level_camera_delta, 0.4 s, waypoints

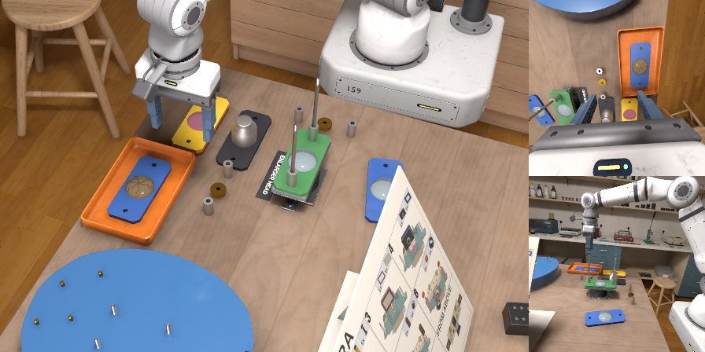R -110 856 818, 0 100 -1, -95 0 33, 72. Camera 1011, 1 76 64, 100 -2 0

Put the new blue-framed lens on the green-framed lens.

R648428502501491499500
